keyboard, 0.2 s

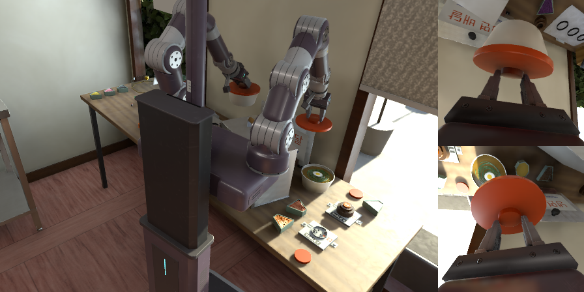R 429 621 1258, 19 93 32, -86 0 52, 45. L 134 555 1424, 45 65 61, -81 0 59, 44. Base. Camera 946, 2 53 85, 100 -5 0

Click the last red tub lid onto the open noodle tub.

R> x10 L> x10 B -2 -29 -0.4
